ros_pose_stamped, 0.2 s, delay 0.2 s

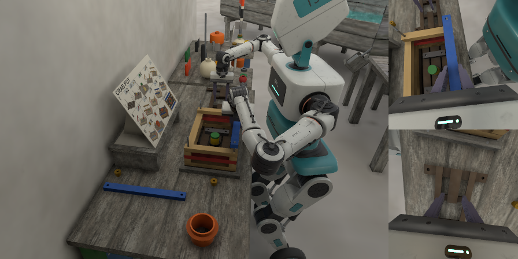R 318 -398 78, 0 0 -100, 97 -22 0, 56. L 302 9 173, -12 -49 -86, -97 24 0, 31. Base. Camera 548 1055 900, -4 -81 -58, -100 5 -1
right_pose: {position: {x: 0.3176, y: -0.3978, z: 0.0779}, orientation: {x: -0.782, y: -0.623, z: 0.000, w: 0.002}}
right_gripper: {position: 0.0560}
left_pose: {position: {x: 0.3019, y: 0.0088, z: 0.1730}, orientation: {x: 0.594, y: -0.761, z: 0.159, w: 0.206}}
left_gripper: {position: 0.0311}
base: {forward: 0.0000, left: 0.0000, turn_left: 0.000}

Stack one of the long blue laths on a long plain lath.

right_pose: {position: {x: 0.3175, y: -0.3980, z: 0.0777}, orientation: {x: -0.782, y: -0.623, z: 0.000, w: 0.002}}
left_pose: {position: {x: 0.3011, y: 0.0084, z: 0.1714}, orientation: {x: 0.594, y: -0.760, z: 0.161, w: 0.207}}
left_gripper: {position: 0.0170}
